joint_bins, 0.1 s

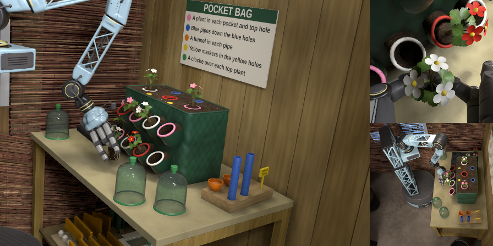R joints 46 64 6 142 13 -66 95, 400 -336 83, 36 -52 -77, -85 -52 -5, 7, tips 0 -18 158, 30 105 172, 0 12 160, -30 94 176. Torso joints 610. Camera -953 -1412 682, 84 47 -27, 52 -85 11

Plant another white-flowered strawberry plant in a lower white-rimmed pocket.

134 134 118 127 101 113 125 0 128 128 128 128 128 128 128 128 128 128 128 128 128
